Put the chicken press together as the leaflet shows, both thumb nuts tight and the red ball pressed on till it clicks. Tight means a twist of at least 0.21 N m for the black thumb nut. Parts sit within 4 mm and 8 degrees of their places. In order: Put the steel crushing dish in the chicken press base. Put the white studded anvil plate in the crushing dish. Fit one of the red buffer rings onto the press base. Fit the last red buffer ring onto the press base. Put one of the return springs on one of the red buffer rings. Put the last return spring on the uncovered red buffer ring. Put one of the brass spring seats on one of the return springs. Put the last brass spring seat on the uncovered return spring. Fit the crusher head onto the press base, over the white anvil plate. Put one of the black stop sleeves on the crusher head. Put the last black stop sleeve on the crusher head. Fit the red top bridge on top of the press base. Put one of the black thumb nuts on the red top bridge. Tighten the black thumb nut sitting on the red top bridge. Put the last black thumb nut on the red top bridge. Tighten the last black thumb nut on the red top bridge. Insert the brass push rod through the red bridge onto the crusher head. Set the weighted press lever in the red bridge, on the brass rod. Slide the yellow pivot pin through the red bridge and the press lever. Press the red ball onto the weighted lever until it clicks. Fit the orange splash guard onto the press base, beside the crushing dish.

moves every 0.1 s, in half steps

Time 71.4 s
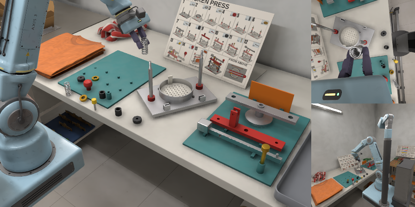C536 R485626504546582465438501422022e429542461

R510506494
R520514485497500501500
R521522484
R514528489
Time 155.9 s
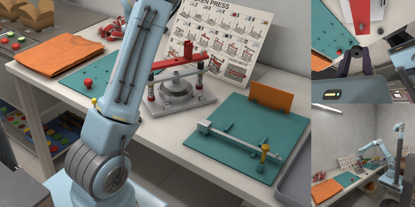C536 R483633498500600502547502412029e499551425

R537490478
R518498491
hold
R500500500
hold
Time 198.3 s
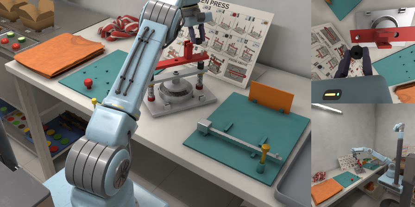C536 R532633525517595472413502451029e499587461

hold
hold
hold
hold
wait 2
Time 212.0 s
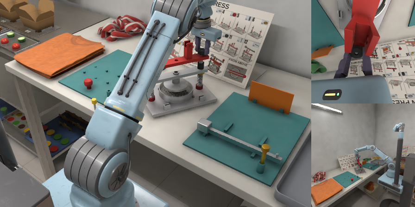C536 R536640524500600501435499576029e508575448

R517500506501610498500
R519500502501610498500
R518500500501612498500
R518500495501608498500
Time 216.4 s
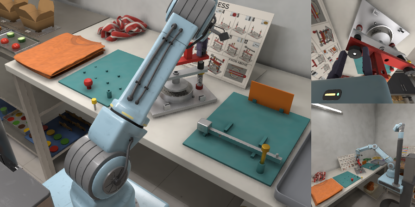C536 R536640517501600501461501408041e517573439

R514500493500400500500e530512488
R515500496500404500500e544526485
R518500500500410500500e543530489
R517500501500416500500e526524497
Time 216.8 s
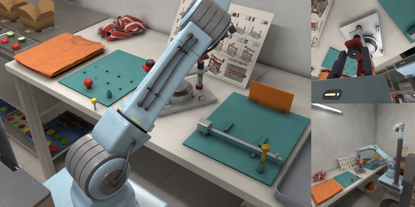C536 R539640516501600501530501405041e525577436

R506500505498444499500e509514504
R498500508500478500460
R497500507
R498500504500500500500
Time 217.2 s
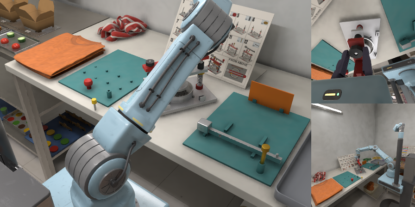C536 R539640518501600501547501412030e526579437

hold
hold
hold
hold
R496502498500524500500
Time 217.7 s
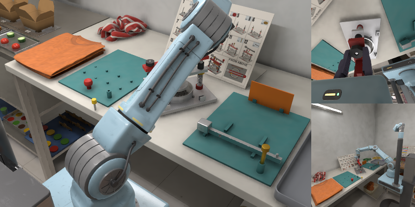C536 R539640518501600501547501412029e526579437

R492502498500558500500
R489502499500582500500e474480508
R488502501500592500500e459472512
R489502504500596500500e464478512
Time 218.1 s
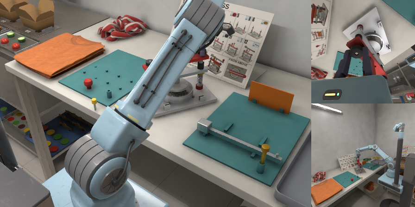C536 R538640517501600501502501400029e521575438

R489502506502600501500
R492502507502598501500
R493502510502600501500
R494502513501602498500
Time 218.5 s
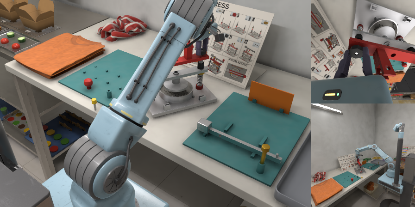C536 R535640519501600501433501425029e516573441

R498502514501604498500
R500502513503604499500
R504502515503606499500
R507502514501604498500e488510516
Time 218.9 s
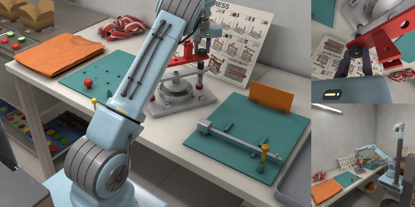C536 R534640522500600500400500506029e511573445

R509502513501606498500
R512502512501606498500
R515502509501608498500
R518502508502612496500
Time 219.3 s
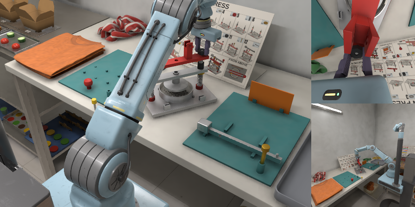C536 R535640524500600500436499576029e508575449

R520502505502612496500
R520500500501610498500
R521500499501610498500
R519500493501610498500
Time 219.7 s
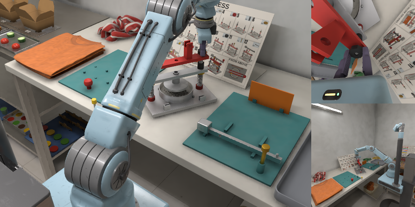C536 R538640525500600501504499600029e505576451

R518500491501608498500e493498501
R517500488501606498500e494494499
R513500486501604498500e487492500
R511500485501604498500e482490500
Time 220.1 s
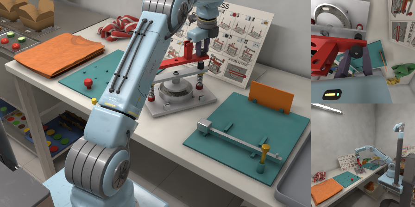C536 R540640523500600501576500565029e502575452

R508500484501604498500e480488500
R506500483501600498500e479488501
R503500484501590498500e479488501
R503500488499570497500e485492500
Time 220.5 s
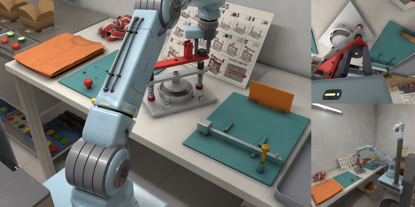C536 R541640520500600501599500486029e498573452

R504500491499534497500e491494500
hold
R504500495
hold
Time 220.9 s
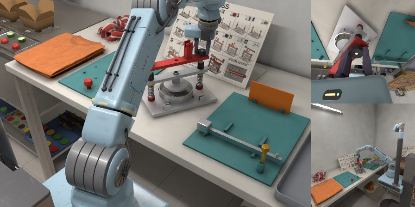C536 R541640520500600501596500471029e497573453

R504500495499500497514
R504500495499500497512
hold
hold
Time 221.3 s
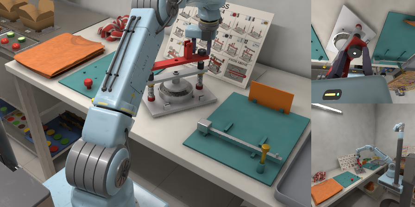C536 R541640519501600501595499470041e497573452

R503500504500484500500
R508500506500450500500
R511502510500422500500
R504502515497404501500
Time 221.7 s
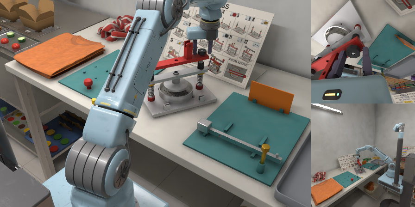C536 R543640521501600501599499513041e500574452

R499500517497398501500
R494500517500396500500
R491500515500394500500
R487500514498394499500
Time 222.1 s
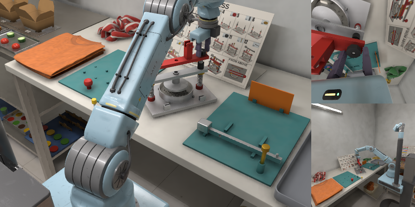C536 R541640525501600501559499581041e504577452

R486502511498390499500
R483500508498390499500
R482500505497390501500
R480500500499390502500
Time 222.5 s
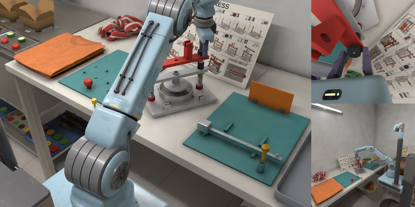C536 R538641526501600501480500598041e506577452

R482500496500390500500e516490481
R485498491500390500500
R485500489498390499500
R486500487498390499500
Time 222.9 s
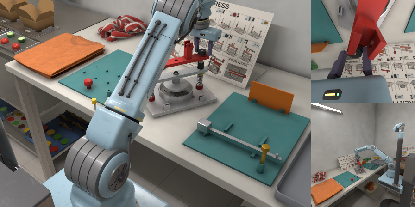C536 R535641524501600501419500558041e509575448

R490500484498392499500
R495500482500392500500
R500500482499394502500
R501500483497396501500
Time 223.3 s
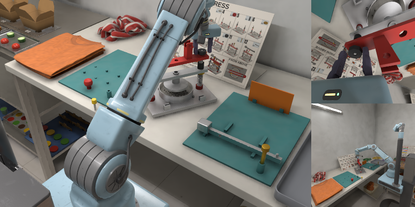C536 R533640520501600501402501479041e512572443

R505500485498398499500e525500479
R508500484500398500500
R513500486500398500500
R513502491500400500500
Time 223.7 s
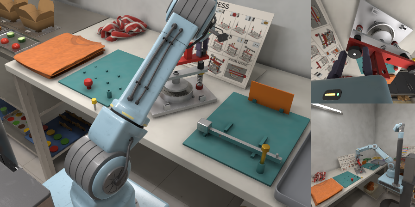C536 R535640517501600501453502412041e517572439

R514502493499400502500
R516500494497400501500e544526485
R516498499498404499500e553538485
R517500501500412500500e537530491
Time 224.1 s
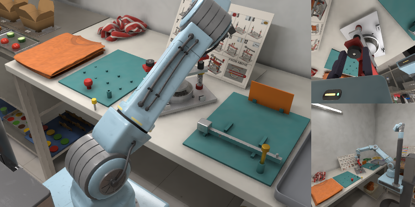C536 R539640516501600501525500403041e526577436

R509500504500432500500
R501500507500466500500
R498500508500490500460
hold
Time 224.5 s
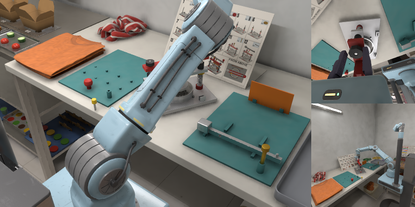C536 R539640517501600501547500412035e527580437

hold
hold
hold
hold
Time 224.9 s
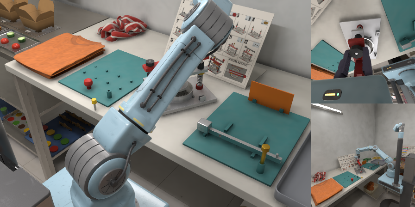C536 R539640518501600501547500412029e527580437

R498500499500514500500
R495500497500544500500
R492502498500572500500
R489502499502588501500e465474508
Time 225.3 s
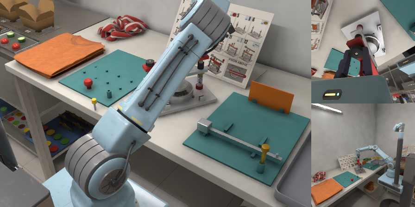C536 R538640517501600501510501400029e526578437

R488502501502596501500e460472510
R489502504500600500500
R490502507501600498500
R493502510501600498500
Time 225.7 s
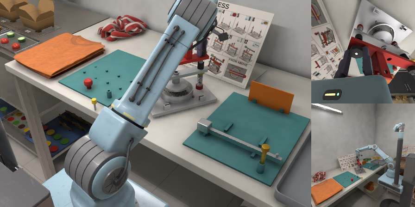C536 R535640518501600501439501421029e518574440

R495502511503602499500
R497502512503600499500
R500500513503604499500
R502500514501606498500e486504516
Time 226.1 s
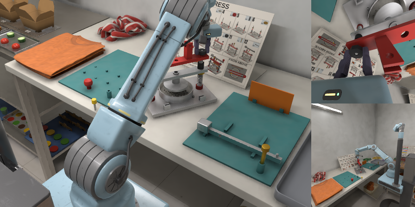C536 R534641521500600501401500487029e514574443

R505500513501606498500
R509500513501606498500
R512500512501608498500
R515500511501608498500
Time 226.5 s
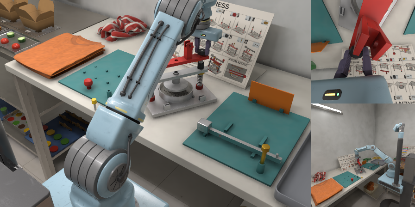C536 R535641524500600500423500564029e510575447

R516500508501608498500
R518500504502610496500
R519500502502610496500
R519500498501610498500e492504507
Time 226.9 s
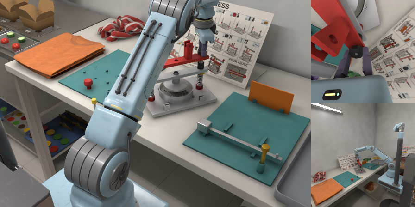C536 R538641525500600501496499600029e507576450

R518500495501608498500e494502504
R517500492501608498500e492498503
R516500490501608498500
R515500487501604498500
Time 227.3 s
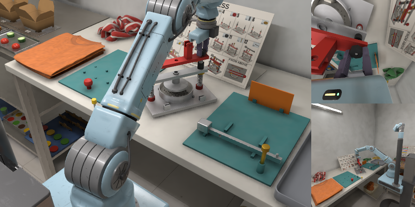C536 R540641524500600501563499577029e505576451

R511500485501604498500
R509500485501606498500
R506500483501604498500
R505500485501594498500
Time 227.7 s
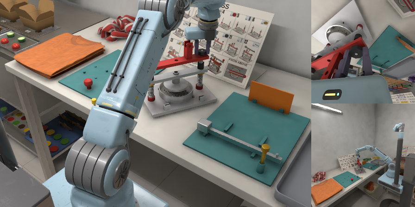C536 R541641521500600501600500500029e501574452

R502500486501578498500
R502500490501548498500
hold
hold
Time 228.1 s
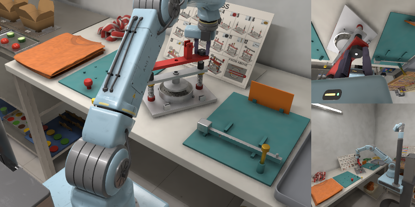C536 R541641520500600501596500470029e498573452

hold
R504500495499500497515
R504500495499500497512
hold
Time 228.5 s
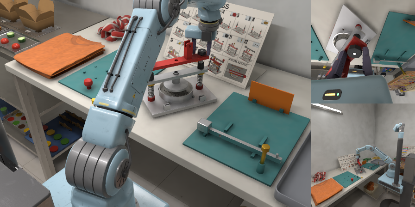C536 R542641519501600501595499470041e498573452

R499500502500498500500
R503500504500480500500
R508502506500450500500
R510502511500424500500
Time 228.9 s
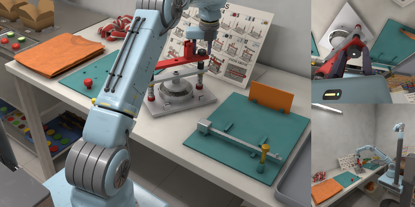C536 R543641520501600501600499495041e499573452

R505500513498408499500
R499500517497398501500
R494500517497398501500e525516498
R492502516500396500500
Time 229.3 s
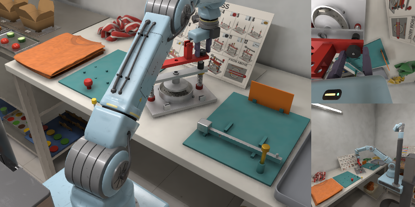C536 R542641524501600501575499566041e504577452

R490500513500394500500
R484500510498390499500
R481500509498390499500
R480500504497390501500
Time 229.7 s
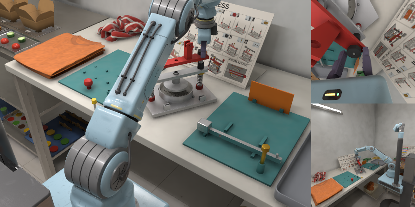C536 R539641526501600501513499599041e507577451

R482500500497390501500
R482500496500390500500
R484500492500390500500
R485500489498390499500
